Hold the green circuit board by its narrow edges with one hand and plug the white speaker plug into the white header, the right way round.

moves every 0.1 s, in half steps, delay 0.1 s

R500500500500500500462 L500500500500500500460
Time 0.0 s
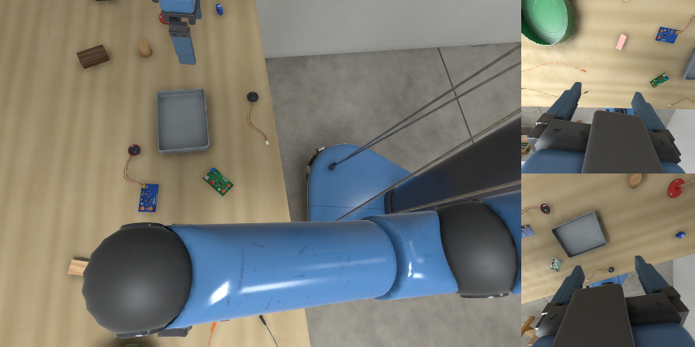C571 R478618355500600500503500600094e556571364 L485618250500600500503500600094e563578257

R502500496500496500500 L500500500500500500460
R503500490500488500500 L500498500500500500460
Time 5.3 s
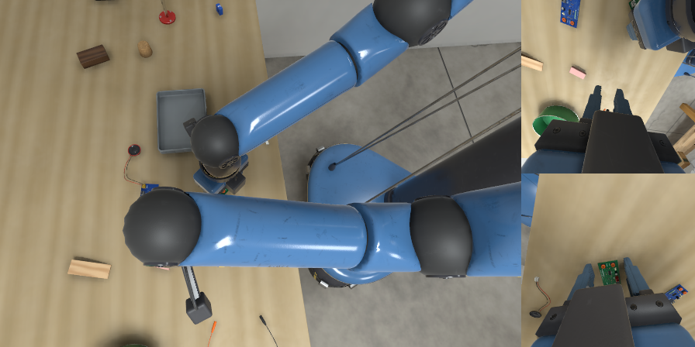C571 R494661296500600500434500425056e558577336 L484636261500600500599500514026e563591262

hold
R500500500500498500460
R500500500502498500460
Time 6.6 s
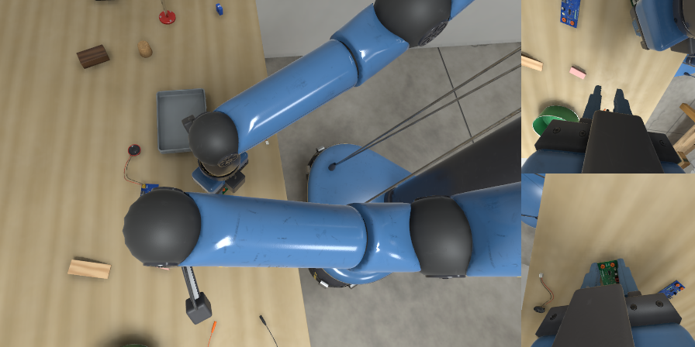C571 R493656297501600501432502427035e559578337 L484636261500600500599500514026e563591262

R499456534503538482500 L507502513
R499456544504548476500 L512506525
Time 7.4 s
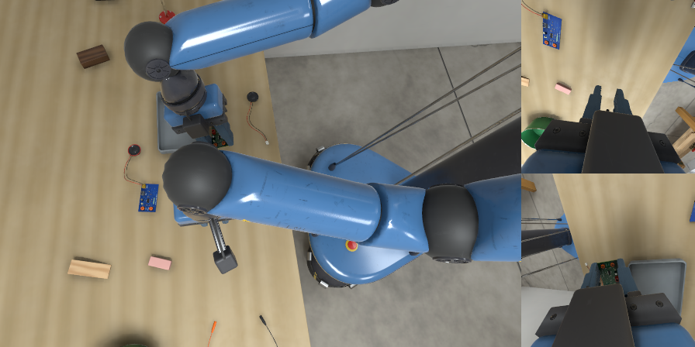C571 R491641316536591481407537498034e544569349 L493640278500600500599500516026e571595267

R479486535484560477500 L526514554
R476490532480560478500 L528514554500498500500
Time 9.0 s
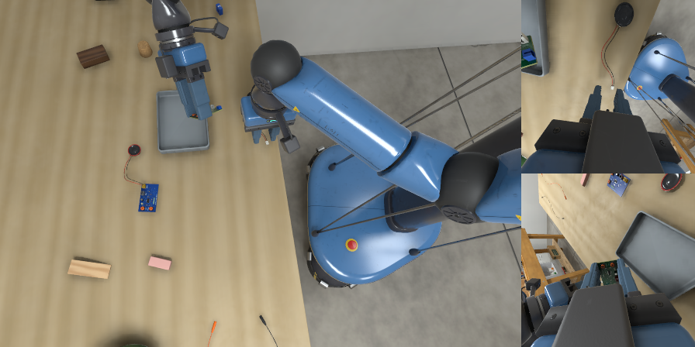C571 R481640326524571433438564545034e541569368 L515654324500600500598500521026e582597280

L507516511
L504512504
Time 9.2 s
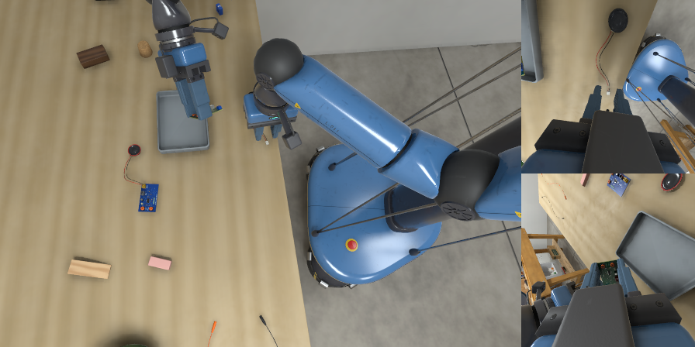C571 R481640326524571433438564545034e541569368 L516656326500600500598500521026e582597281

L500508502500498500500
hold
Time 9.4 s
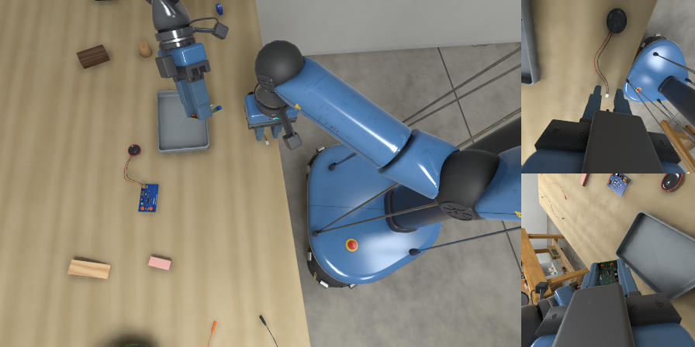C571 R481640326524571433438564545034e541569368 L516657326500600500598500522026e582597281

L500500500
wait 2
L500504498
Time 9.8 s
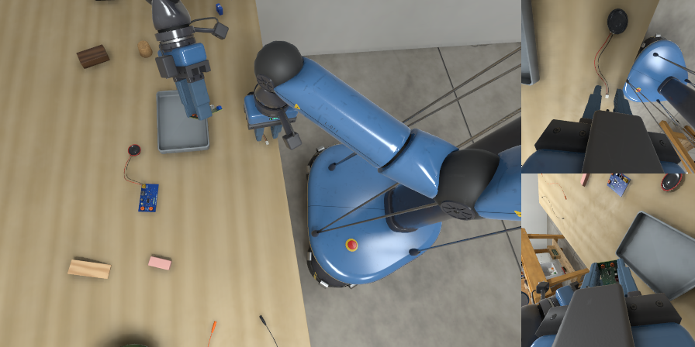C571 R481640326524571433438564545034e541569368 L516657326500600500598500522026e582597281

L502510498
L502514498500498500500
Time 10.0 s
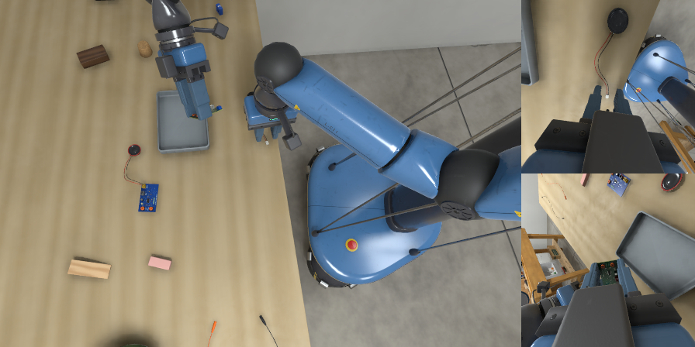C571 R481640326524571433438564545034e541569368 L516658326500600500598500522026e582597281

L502516498
L500514500
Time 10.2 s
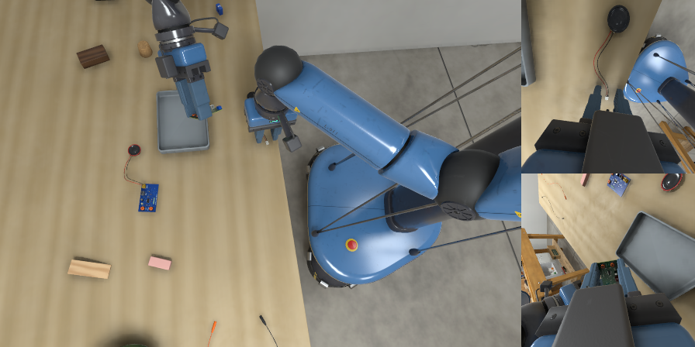C571 R481640326524571433438564545034e541569368 L516660326500600500597500523026e582597280

L500510500
hold
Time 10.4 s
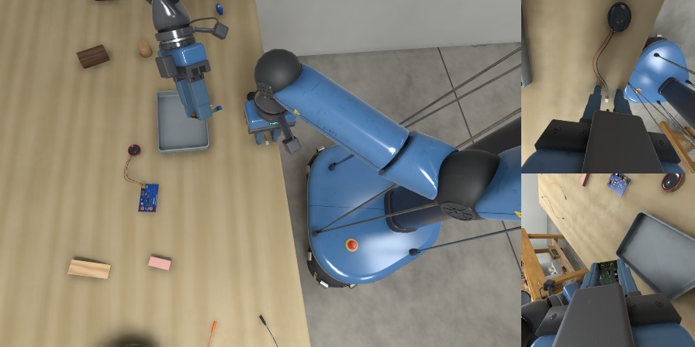C571 R481640326524571433438564545034e541569368 L516661326500600500597500523026e582597281

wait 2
L500502500500500500474
hold
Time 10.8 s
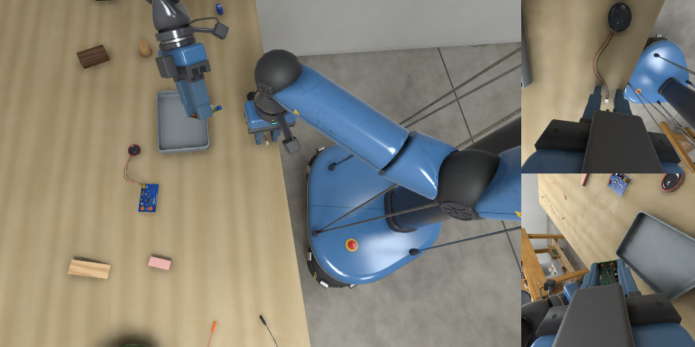C571 R481640326524571433438564545034e541569368 L516661326500600500597500523026e582597281

hold
hold
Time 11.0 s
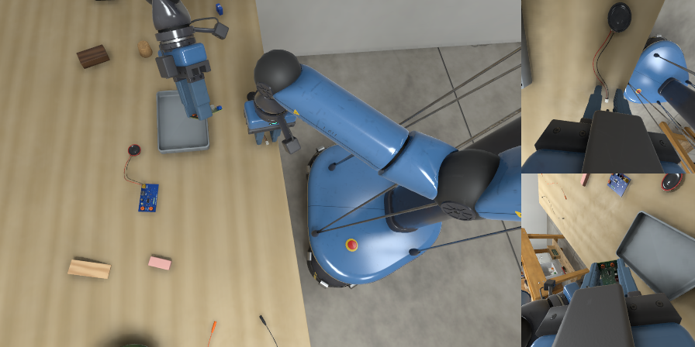C571 R481640326524571433438564545034e541569368 L516661326500600500597500523010e582597281

hold
hold
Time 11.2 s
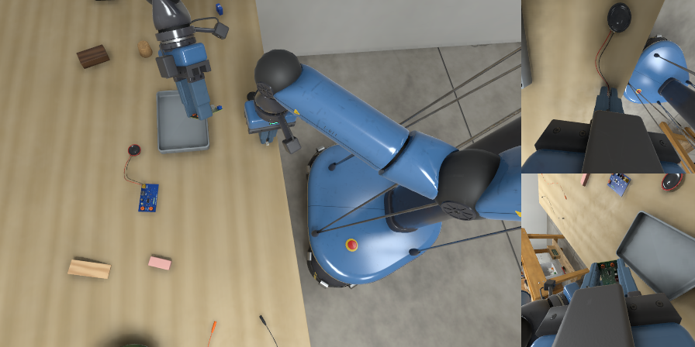C571 R481640326524571433438564545034e541569368 L516661326500600500597500523005e582597281

hold
hold
R504502496 L500498498
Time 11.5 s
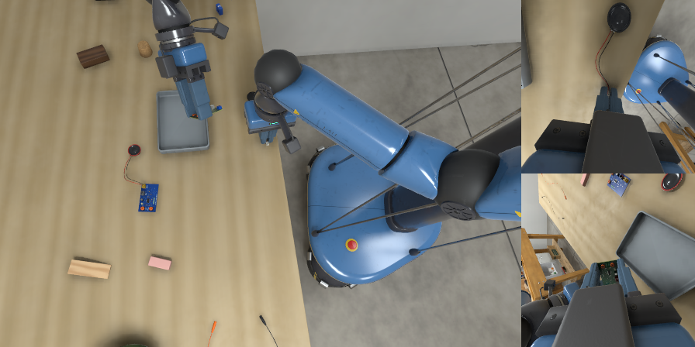C571 R481640326524571433438564545034e541569368 L516661326500600500597500523005e582597281

R511508491 L500494500
R523516484 L498484502506498506500
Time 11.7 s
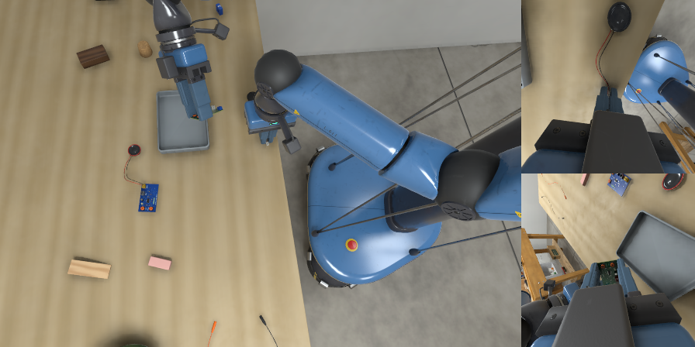C571 R482641325524571433438564545034e543571367 L516661326500600500597500523005e582597280

R532520478500502500500 L496476506513494515500
R540524473 L493476508520490526500
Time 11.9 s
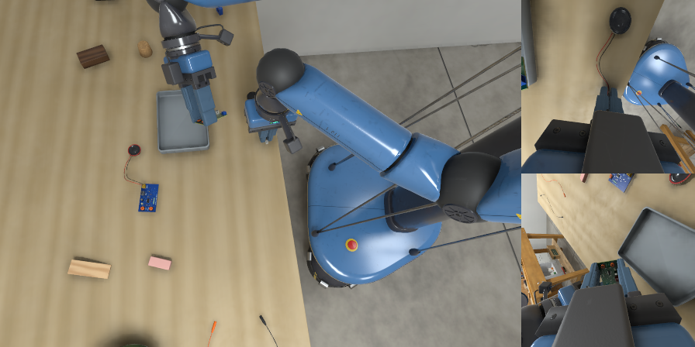C571 R485643323524571433438564546034e547576366 L515658326494600504597504525005e585598278

R546526469 L489476511530486534500
R546530469 L485480513537484541500
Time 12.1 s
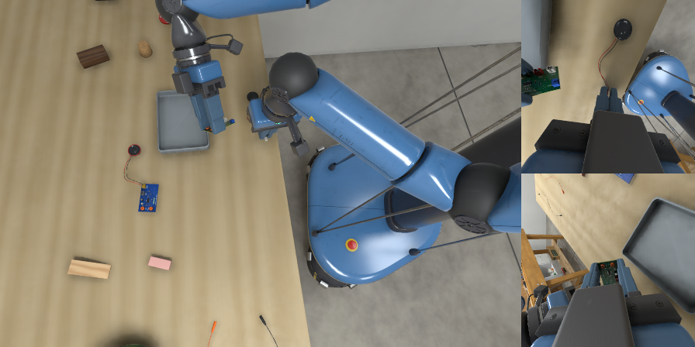C571 R490646320524571434438564546034e553581365 L514656328481597514594514531005e591601274

R544530471 L483482513541484545500
R542526477 L485488513543484545500
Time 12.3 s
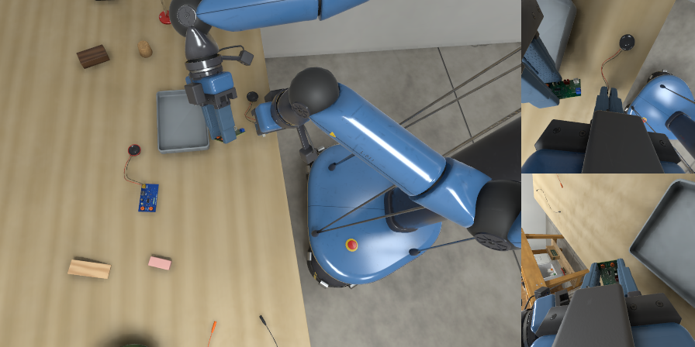C571 R496650316524571433438564546034e558585364 L512654329464589527589524540005e599602268

R539522489 L487494513543484543500
R534516501 L489496511537488535500
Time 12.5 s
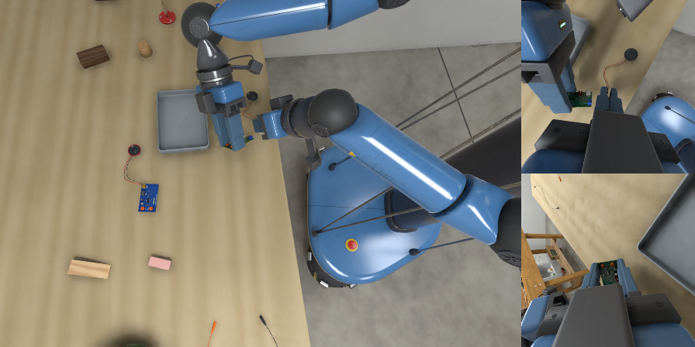C571 R500652315523571433438564546034e562588364 L511653330448577538581530550005e607603263

R527512508 L493498508526492524500
R521510512 L496502504515496515500
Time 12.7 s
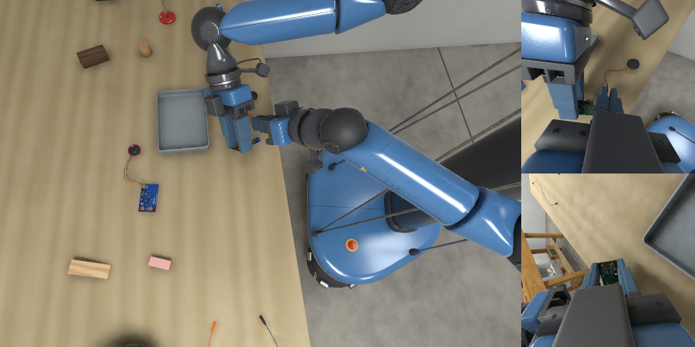C571 R503654316523571433438564546034e566590364 L510652331440567544577533555005e610603261

R515508511
R509506509 L500500500502500502500
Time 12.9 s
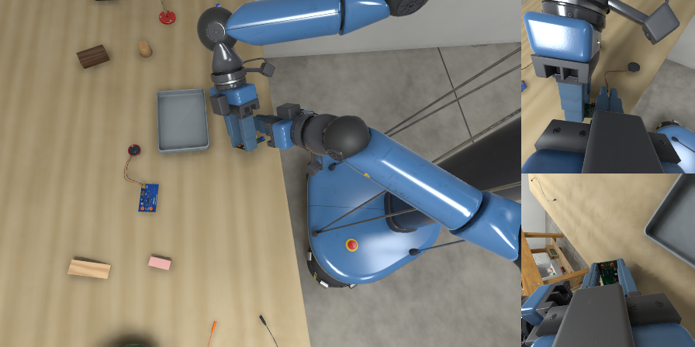C571 R505655317523571433438564546034e568591365 L510653331438564545575533557005e611603260

R506504506
R504502504
